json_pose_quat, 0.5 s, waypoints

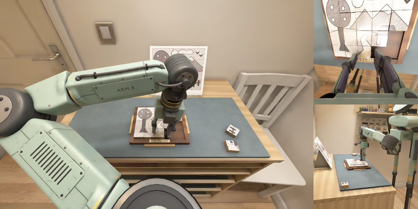R 502 -20 70, 0 15 -99, 0 -99 -15, 46. Base. Head 0 45. Camera 237 0 467, 71 0 -70, 0 -100 0
{"arm": {"position": [0.502, -0.020, 0.070], "rotation": [0.073, -0.997, -0.001, 0.001], "gripper": 0.046}, "base": [0.000, 0.000, 0.000], "head": [-0.001, 0.781]}

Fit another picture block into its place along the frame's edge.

{"arm": {"position": [0.469, -0.198, 0.075], "rotation": [0.023, -0.999, 0.034, -0.003]}, "head": [-0.002, 0.783]}
